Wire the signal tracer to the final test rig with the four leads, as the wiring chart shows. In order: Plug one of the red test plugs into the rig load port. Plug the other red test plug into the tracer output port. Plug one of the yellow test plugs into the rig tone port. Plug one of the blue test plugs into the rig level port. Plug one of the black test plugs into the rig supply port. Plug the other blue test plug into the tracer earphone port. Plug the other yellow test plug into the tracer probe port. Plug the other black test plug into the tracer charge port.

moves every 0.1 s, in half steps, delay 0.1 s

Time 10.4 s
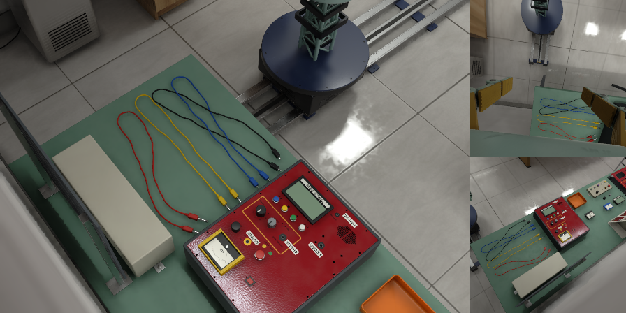C560 R498763545500600500563500422176e550598615

hold
B504500500
B514500500
B528500500
B541500500
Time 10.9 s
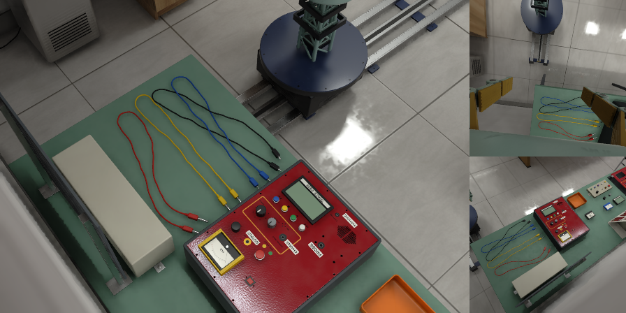C560 R496763543499600499563500422176e548598614

B550500501
B555500501
B556500500
B553501500
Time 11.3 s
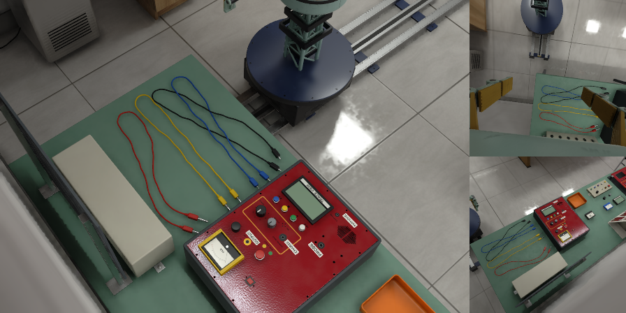C560 R479763529500600500563500422176e532598601

B546501500
B536499501
B523499500
hold
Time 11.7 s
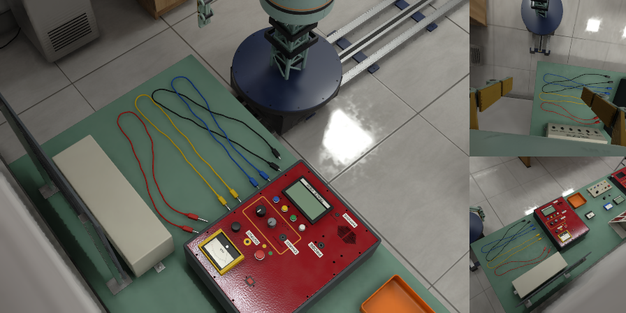C560 R464763517500600500563500423176e516598587

hold
hold
hold
hold
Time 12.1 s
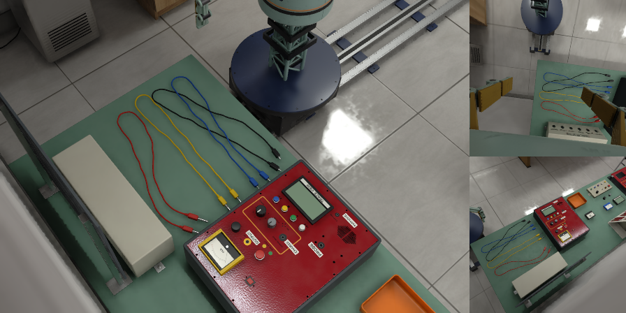C560 R464763516500600500563500422176e515598586

hold
R500500493500500500460
R501502483500500500460
R502508456500494500460
R503514428500488500460
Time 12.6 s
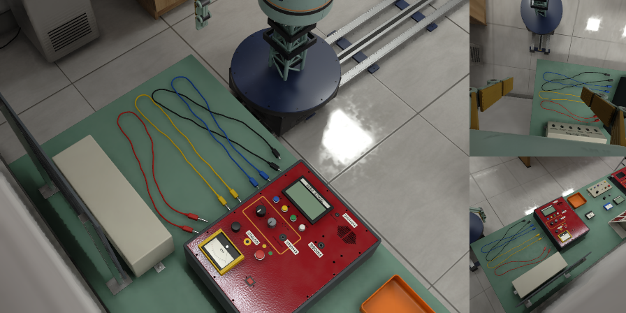C560 R464763515500600500563500422169e515599585

R504522408500478500460
R505530403498466501460
R505534400497458499460
R505536403496456501460
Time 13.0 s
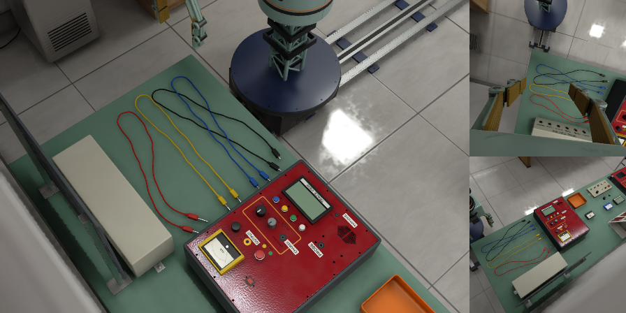C560 R464767497500600501575501434112e511605571

R504536408496454501460
R505534415496452501460
R502532417494452502460
R503532421493452500500
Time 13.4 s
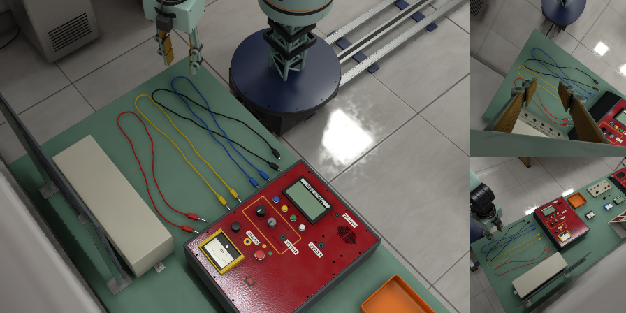C560 R465775477500600502593500464054e508615555

R503530426494450499500
R503532426496452501500
R503530428494452502500
R503530428493452500500
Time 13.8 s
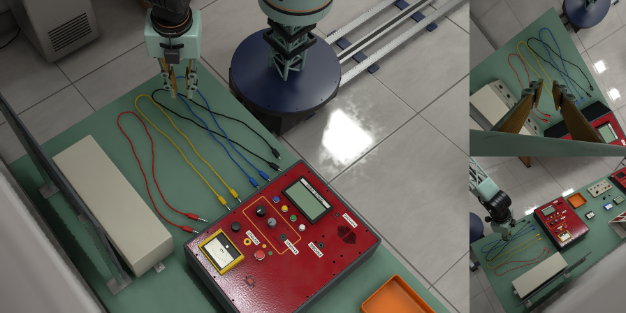C560 R466781462501600501600500495028e506624543

R503532428494452499500
R502534427496452501500
R503534426496452501500
R503534426496452501500
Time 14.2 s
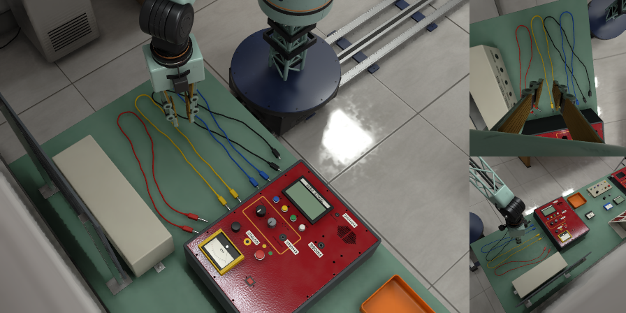C560 R466788446501600500595499531028e504634531

R502538424496452501500
R503540421494452499500
R503540418494452499500
R504544416496452501500
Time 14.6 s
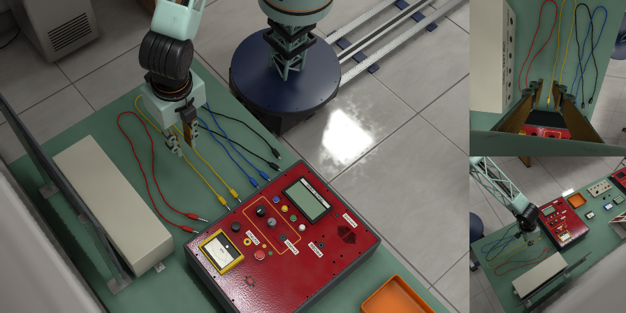C560 R467796428502600500574498567028e503648519

R503550411496456501500
R503554407494458499500
R502558410493466500500
R503560411494474502500
